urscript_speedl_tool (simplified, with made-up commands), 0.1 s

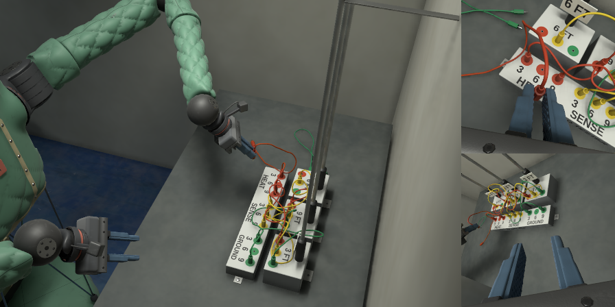R -196 942 720, 74 56 37, 6 50 -86, 31. L 76 1087 1187, 67 75 0, 4 -4 -100, 12. Base. Camera 1249, 1 68 74, 100 -1 0

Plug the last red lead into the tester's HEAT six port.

right: speedl(in_tool([0.000, 0.005, -0.001, 0.00, 0.00, 0.00]), a=5)
right: rq_move(184)
left: speedl(in_tool([-0.036, 0.035, 0.121, 0.03, 0.15, 0.08]), a=5)
left: rq_move(255)
set_base([0.000, 0.000, 0.00])
